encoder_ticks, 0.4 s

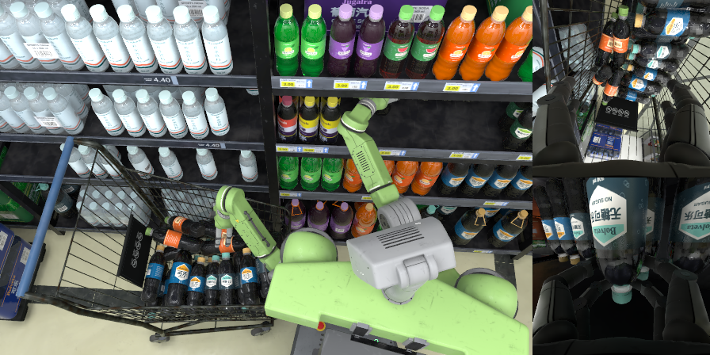R joints -38 48 34 25 -52 -72 -4, 793 88 1227, 94 -33 -11, 33 94 1, 54, tips 19 -36 146, 18 35 146, -18 19 145, -18 -19 146. L joints 56 -7 31 106 59 -158 31, 269 550 917, -1 27 -96, -91 -39 -11, 126, tips 18 73 147, 18 -73 147, -18 -73 146, -18 73 147. Torso joints 711. Base. Camera -257 151 2432, 44 17 -88, 27 -96 -5
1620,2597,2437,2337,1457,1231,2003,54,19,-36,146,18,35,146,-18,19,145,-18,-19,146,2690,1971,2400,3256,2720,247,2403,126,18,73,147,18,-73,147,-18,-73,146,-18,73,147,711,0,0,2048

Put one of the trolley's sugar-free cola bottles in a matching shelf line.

1624,2624,2407,2321,1446,1246,2015,39,18,1,133,18,-14,123,-18,-23,119,-18,23,119,2824,1932,2495,3183,2839,308,2573,126,18,73,147,18,-73,147,-18,-73,147,-18,73,147,711,0,0,2048
